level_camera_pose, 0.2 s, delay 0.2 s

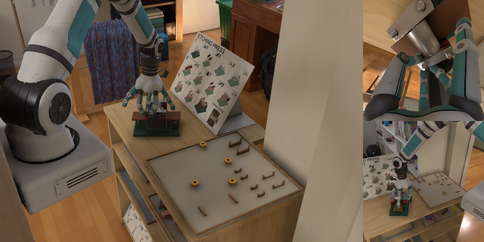R -132 727 1176, -10 99 -6, 1 -6 -100, 24, tips 0 -19 147, 95 -31 143, 14 16 147, -11 17 147, -89 -29 145. Base. Camera 842, 0 55 83, 100 1 0
R467682544490599494501494400024t500500500i500500500m500500500r500500500l500500500 B500500500

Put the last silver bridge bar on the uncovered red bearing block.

R464679544489599494501494400028t500497500m500502499r498500499
